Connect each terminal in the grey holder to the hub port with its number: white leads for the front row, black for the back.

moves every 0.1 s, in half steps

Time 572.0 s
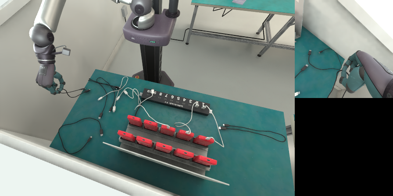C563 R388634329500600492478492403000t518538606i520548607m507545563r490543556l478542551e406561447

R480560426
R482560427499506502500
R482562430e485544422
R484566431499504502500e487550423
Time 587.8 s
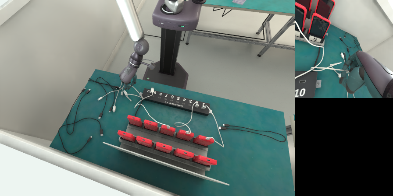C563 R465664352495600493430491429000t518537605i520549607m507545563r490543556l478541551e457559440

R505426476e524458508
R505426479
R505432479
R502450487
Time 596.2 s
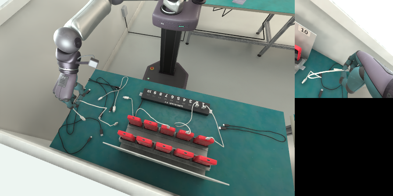C563 R422620309498600491464491407000t518537605i520549607m507545563r490543556l478541551e458576423

R471536593500488500500
R472542591501488498500
R474546590500490500500
R475550588501490498500e461524583
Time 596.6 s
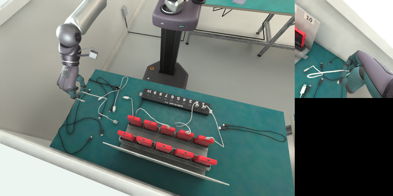C563 R418627322499600491469491405000t518537605i520549607m507545563r490543556l478541551e450577438

R474552585500490500500e465528581
R474554585500490500500e468534578
R476556584500490500500
R477556582500492500500
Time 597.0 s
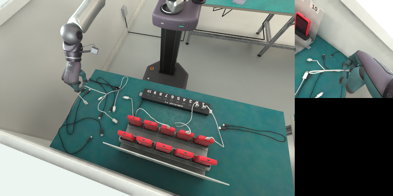C563 R414635335499600491474491404000t518537605i520549607m507545563r490543556l478541551e445581450

R478560581501492498500
R479564576501490498500
R481570570501488498500
R484574565500488500500e489556556
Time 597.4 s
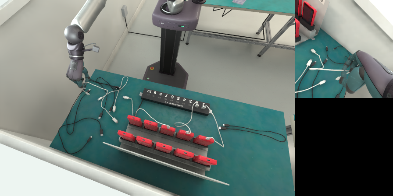C563 R410645346500600491479491403000t518537605i520549607m507545563r490543556l478541551e442586461

R485580561500488500500e490564550
R486582559500488500500e493566547
R489586556500488500500e495566541
R489588552500488500500e498566536
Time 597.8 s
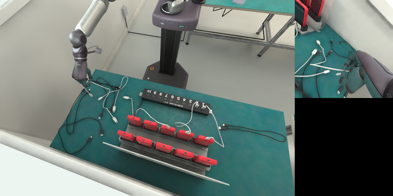C563 R408658355501600491485491402000t518537605i520549607m507545563r490543556l478541551e441596468

R493590547500488500500e500570530
R494592542500486500500
R496594536500486500500
R498596533500486500500
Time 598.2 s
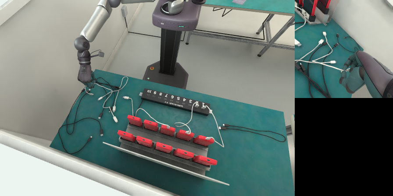C563 R407672361502600491492491401000t518537605i520549607m507545563r490543556l478541551e441606472

R497598530500486500500
R499594529500486500500
R502570521
Re507536500
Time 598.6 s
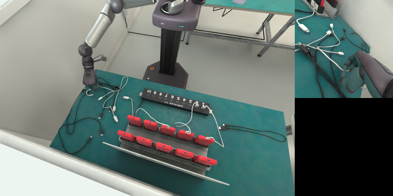C563 R406686365502600491499491400000t518537605i520549607m507545563r490543556l478541551e443616473

hold
R503504502500498500500
R502500501
hold
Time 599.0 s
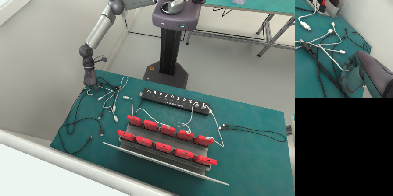C563 R406687365502600491500491400000t518538605i520549607m507545563r490543556l478541551e443618473

hold
hold
hold
hold
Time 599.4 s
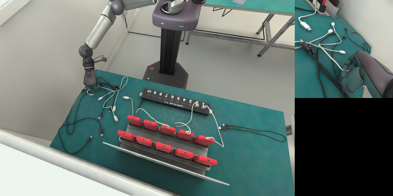C563 R406687365503600491500491400000t518538605i520549607m507545563r490543556l478541551e443618473

hold
hold
hold
R508498513
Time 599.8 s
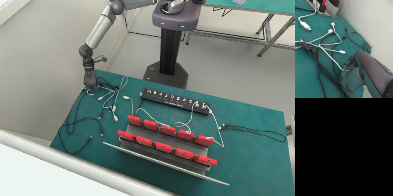C563 R406687365503600491500491400000t518538605i520549607m507545563r490543556l478541551e443618473

R515498523
R520498534
R523498537
R524498538
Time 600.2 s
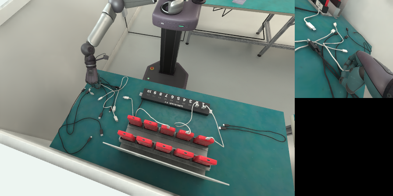C563 R409687370502600491500491400000t518538605i520549607m507545563r490543556l478541551e443618478

R528498536
R528498536
R528498533
R521498525
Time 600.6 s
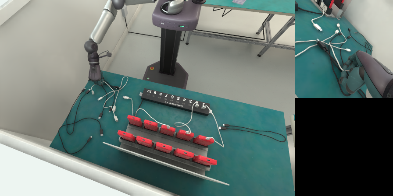C563 R413687375502600491500491400000t518538605i520549607m507545563r490543556l478541551e444616484

hold
hold
hold
hold
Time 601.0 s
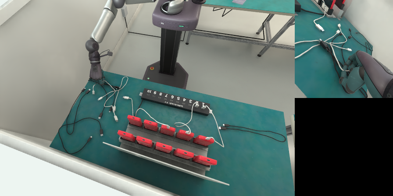C563 R414687376502600491500491400000t518538605i520549607m507545563r490543556l478541551e444616486

hold
hold
R503498500
hold
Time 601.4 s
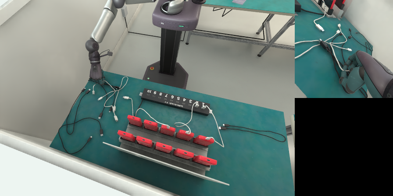C563 R414687376503600491500491400000t518538605i520549607m507545563r490543556l478541551e444616486

R506498499
hold
hold
R502498501
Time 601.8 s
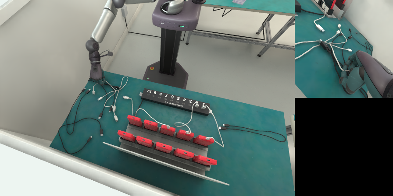C563 R414687376503600491500491400000t518538605i520549607m507545563r490543556l478541551e444615486

hold
hold
R502500501e503512502
R502504501i502491495e503510502
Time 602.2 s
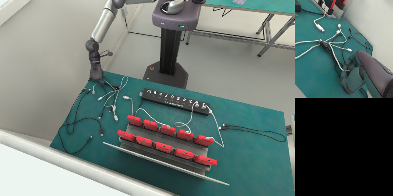C563 R414687376503600491500491400000t518538605i520549607m507545563r490543556l478541551e444616486

Rt500503498i500498497m500500502r500499502l500500501
Rt500494501i499510500m500499507r500499504l500499503
Rt499489502i497519500r500497507l500499505
R504500501t500489501i498519501m499499508r500498507l500499504
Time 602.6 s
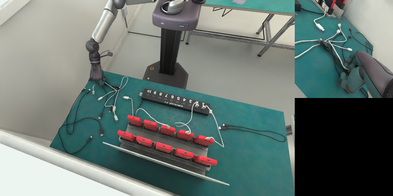C563 R414688376503600491500491400008t517530606i518563607m507544569r490540562l478540555e444617486

Rt500491501r500499505
Rt500496500i500503500m500500504r500500502l500500502
Rr500500502
R502496501
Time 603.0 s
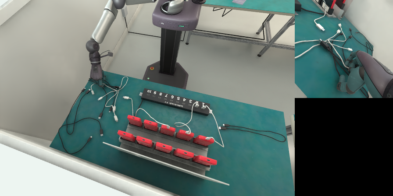C563 R414688376503600491500491400017t517524606i517569607m506543574r490540566l478540558e444617486

R502484501l501499502
R502466501
R503434500
R503406500e495448514
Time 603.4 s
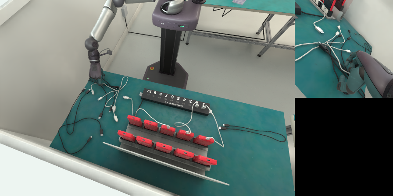C563 R414682376502600491500491400017t517524606i517569607m507543574r490540566l479539559e444614487

R500386500e495440514
R503384500
R502412501
R504448501
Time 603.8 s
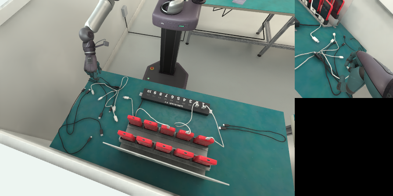C563 R414667376502600491500491400017t517524606i517569607m507543574r490540566l479539559e443605488

hold
hold
hold
hold
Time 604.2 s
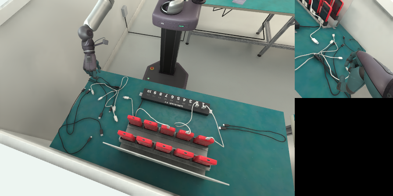C563 R414665376502600491500491400017t517524606i517569607m507543574r490540566l479539559e443603488

hold
R502498501
hold
hold
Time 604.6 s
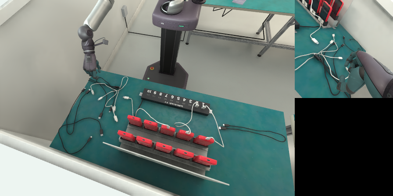C563 R414665376502600491500491400017t517524606i517569607m507543574r490540566l479539559e443603488

hold
hold
hold
hold
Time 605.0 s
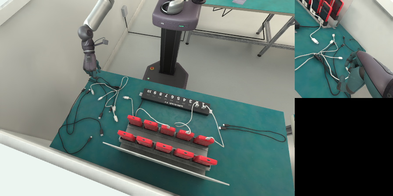C563 R414665376503600491500491400017t517524606i517569607m507543574r490540566l479539559e443603488

hold
hold
R521464495500504510500
R543434489500508517500t500503499i500497499m500500499r500501499e503418512
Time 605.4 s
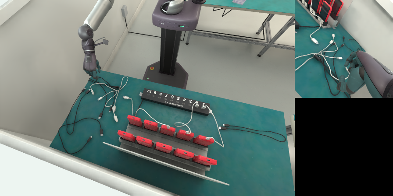C563 R415664375501600491499491400017t517524606i517569607m507543574r490540566l479539559e443603489

R573422469500512527500t500503500i500497500m499500500e505374494
R594438450502514531500t500503499e507358463
R609468429502516531500t500501501m500500501e510356423
R614492420502516531500t500502500i500497500m501500500e510384396
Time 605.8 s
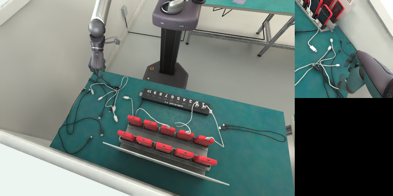C563 R427655368484599494493492401012t517528606i517567607m506543574r490541565l479539559e444583485

R614514415503514530500t500499500i500500501r500500501e505436382
R611530413502514531500t500499500e497492379
R604546415502514531500i500501500e494538374
R596562420501516533500
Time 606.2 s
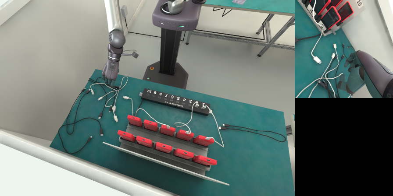C563 R442660355469595498487493401013t517527606i517566608m507543574r490541566l479539559e444577467

R580582432500516530500
R564594447501514526500
R541576468501508518500
R523548485
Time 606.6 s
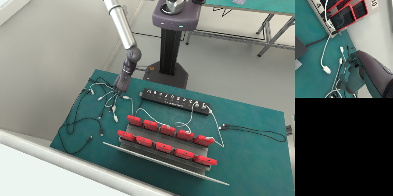C563 R451673347457590501481492402013t517527606i517566608m507543574r490541566l479539559e444589450

hold
hold
hold
hold
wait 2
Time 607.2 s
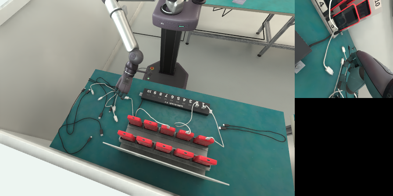C563 R452674347456590501481492402013t517527606i517566608m507543574r490541566l479539559e444591447

R506510499501502513500
R508524499504504525500
R515540496506504536500e518538439
R517552497506506539500
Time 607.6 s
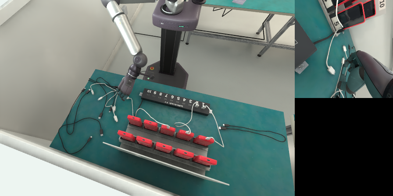C563 R452678347446584504480492402013t517527606i517566608m507543574r490541566l479539559e446593443

R517556497505504534500
R513556499503504527500e523532438
R509552502e521518448
R506542502e516506462
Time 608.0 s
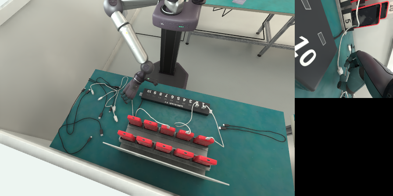C563 R454686346435576507480491403013t517527606i517566608m507543574r490541566l479539559e449599433

R503530502e509502477
R502514501
hold
Rt502504501i500495500
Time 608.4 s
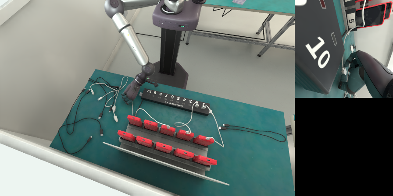C563 R454688347434575507480491403012t515528605i517566608m507543574r490541566l479539559e450599430

R497504500500500500500
Ri501495500
Rt503504501i501495500
Ri501495500
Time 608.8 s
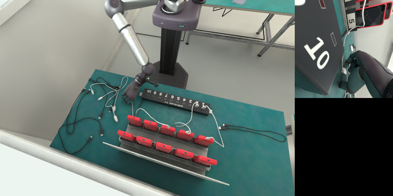C563 R454688346434575507480491402007t515530606i518561608m507543574r490541566l479539559e451598430

Rt503504500
Rt502499500i500495500
R499506504t502500500i500499500
Rt502503499i500497499m499500499r500500498l500500499
Rt503504499i501497498m500500497r500500497l500500497
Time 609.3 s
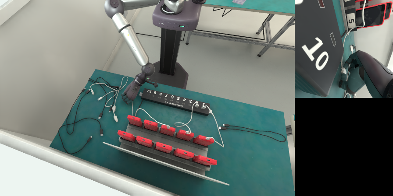C563 R454688346434575506480491402005t515531606i518559608m507543574r490541566l479539559e451598430

Rt503504499i501496498l501500497
Rm500500497r500500497
Rt502502499m500500497r500500497l501501498
hold
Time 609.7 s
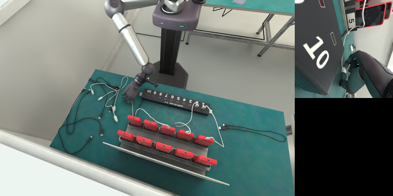C563 R454688346434575506480491402004t516533606i518560608m507543570r490540562l479539556e451598430

Rm500500497r500500497l500500498
Rm500500497l500500498
hold
R499504502m500501498r499501498l500501499
R499494502
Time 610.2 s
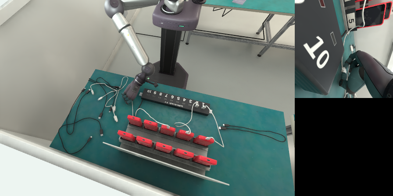C563 R454688346434575506480491402004t516533606i518560608m507544566r490541559l479540553e451598430

R499482502
R499472502
R500464503r500501499l500500499
R502460501t499500500i500496499m500500501r500501500l501500500
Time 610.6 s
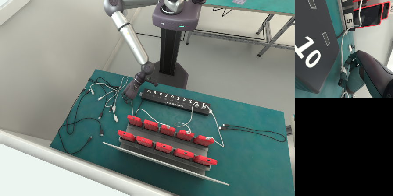C563 R454685346434575507480491403004t517533606i518560608m507544565r490541558l478541553e450596431

R502458501m500500502r500500501l500500501
R502468501t499500499r500500502
Rt500501499m500500502l500499502
hold
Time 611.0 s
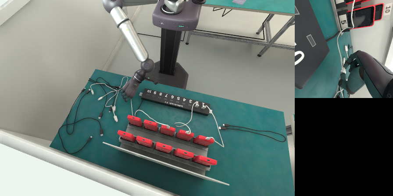C563 R454680346434575507480491402005t517532606i518559608m507544567r490542559l478541554e450592432

hold
hold
R502452507t500502499i501496498r500500501e495470516
R504406511t500505497i502493496r500499500e495442526
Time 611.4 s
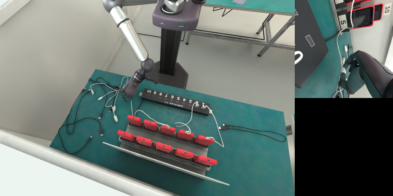C563 R454679346434575507480491402005t517532607i518559608m507544568r490542560l478540555e450591432

R505364514t500508496i502491495m500500498r500500498l501501498e496408542
R504350515m500500497e502398544
R503346512t500509495i501489494r500501497e510394544
R504342511m500500497l500501498e514396545
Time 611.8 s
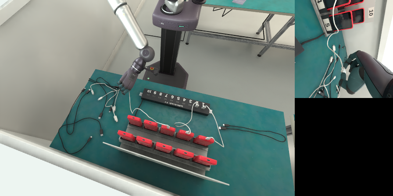C563 R454658348434575506480491403004t516532607i518559608m507544565r490542558l479541553e450577438

R504342508m500501498r500501498e518400546
R504348508t500508496e521406545
R502388507
R504432505t501508496
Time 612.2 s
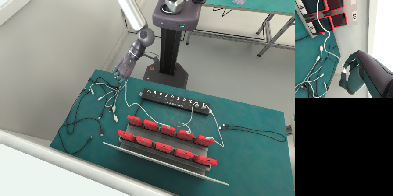C563 R455636349434575506480491403004t516533607i518559608m507545563r490542556l478542551e453563445

hold
R502490501
hold
hold
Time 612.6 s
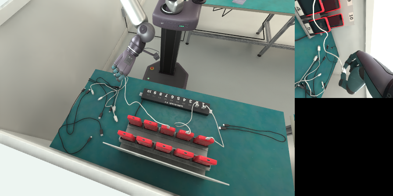C563 R455632349434575507480491402005t516532607i518559608m507545563r490543556l478542551e453561446

R505480514
R508464526
R508462526
R506474519
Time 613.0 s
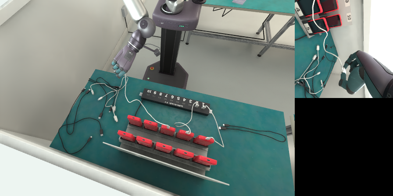C563 R456628352434575507480491402005t516532607i518559608m507545563r490543556l478542551e454558449

R503488510
hold
hold
hold
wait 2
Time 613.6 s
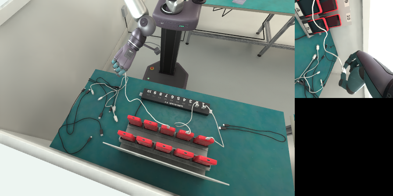C563 R456627353434575507480491402005t516532607i518559608m507545563r490543556l478542551e455557450

hold
R500498503
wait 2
R504480515t499508496
R508464526e506480529
R508462526
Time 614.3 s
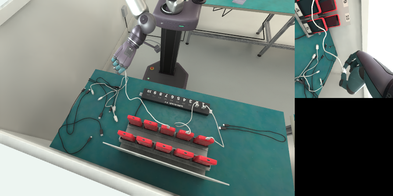C563 R456625355434575507480491403004t515533607i518559609m507545563r490543556l478542551e455555452

hold
hold
hold
hold
hold
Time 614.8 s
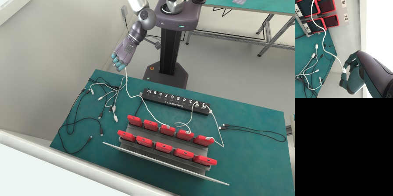C563 R457623356434575507480491402004t514533607i518559609m507545563r490543556l478542551e455554454

R505478516
R508462526
R508460526
R506474519
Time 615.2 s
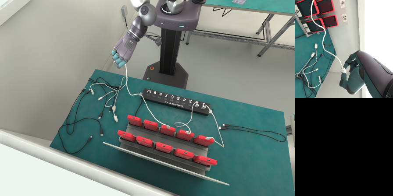C563 R457619359434575507480491403004t514533606i518559609m507545563r490543556l478542551e457551457

hold
hold
hold
hold
hold
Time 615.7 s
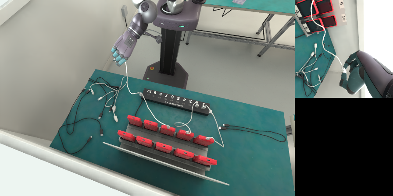C563 R458617359434575507480491402004t514533606i518559609m507545563r490543556l478542551e457550458

hold
R503502502500498497500
R506508502498496493500e502496507
R512518504495494486500e506488512
R517528507493494480500e513476519
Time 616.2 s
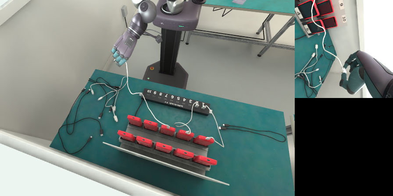C563 R458619359436577505481491402004t514533606i518559609m507545563r490543556l478542551e457549459

R523538509490492470500e520468527
R528544513487492463500e525462533
R531546518484492454500t502507496e532456538
R536544522484494448500t503509496i503487492e538452540
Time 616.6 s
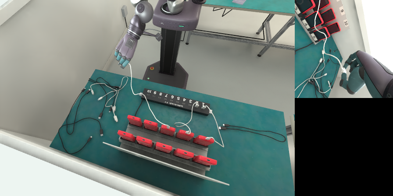C563 R462625360450587498483488402004t514533607i518559609m507545563r490543556l478542551e461544463

R537536524481496441500t502511494i503485490e545448540
R538526523482500437500t502513493i503484489e550446537
R535512523480504436500t502515492i501483489e558442533
R530496520479508435500t503517491i502481487e567440524
